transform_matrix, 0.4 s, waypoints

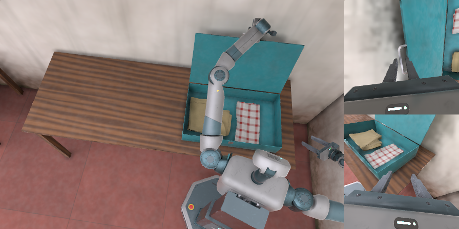R 536 -278 1017, 43 66 -61, 84 -54 0, 69. L 863 335 1358, 53 18 -83, -78 -27 -56, 28. Base. Camera -368 256 2601, 38 19 -91, 46 -89 1
right matrix: 0.333 0.841 0.426 0.536 0.517 -0.541 0.663 -0.278 0.789 0.000 -0.615 1.017; gripper: 0.069
left matrix: 0.325 -0.784 0.529 0.863 -0.946 -0.267 0.185 0.335 -0.004 -0.560 -0.828 1.358; gripper: 0.028
base: 0.000 0.000 0.000

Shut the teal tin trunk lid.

right matrix: 0.332 0.841 0.427 0.536 0.518 -0.541 0.663 -0.278 0.788 0.001 -0.615 1.017
left matrix: 0.325 -0.784 0.530 0.867 -0.946 -0.269 0.182 0.336 0.000 -0.560 -0.829 1.353
